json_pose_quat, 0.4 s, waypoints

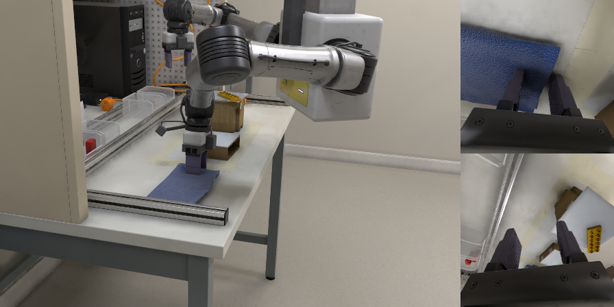R 363 -357 216, 0 0 -100, -99 -17 0, 54. L 391 90 16, 7 10 -99, -51 -85 -12, 40. Base. Camera 650 1328 521, -26 -90 -34, -96 26 3
{"right": {"position": [0.363, -0.357, 0.216], "rotation": [0.002, 0.764, -0.645, 0.000], "gripper": 0.054}, "left": {"position": [0.391, 0.090, 0.016], "rotation": [0.060, -0.962, 0.267, -0.018], "gripper": 0.040}, "base": [0.000, 0.000, 0.000]}

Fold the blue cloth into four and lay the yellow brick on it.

{"right": {"position": [0.362, -0.357, 0.216]}, "left": {"position": [0.390, 0.090, 0.015], "gripper": 0.001}}
